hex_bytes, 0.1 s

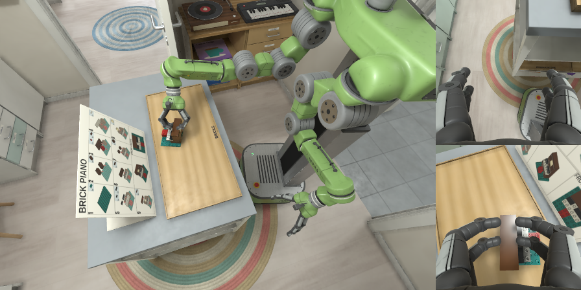R -186 736 482, -3 78 -63, -100 0 6, 20, tips 18 -18 130, 18 18 130, -18 20 131, -18 -21 131. L 278 845 135, -52 84 -18, -31 2 95, 126, tips 18 74 147, 18 -74 147, -18 -74 147, -18 74 147. Base. Camera 835, 1 88 48, 100 -1 0

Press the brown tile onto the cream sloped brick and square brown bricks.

8068027F3800800800D67800800800800800800800800800800800800800800800800800800000800800800800800800800800800800800800800800800
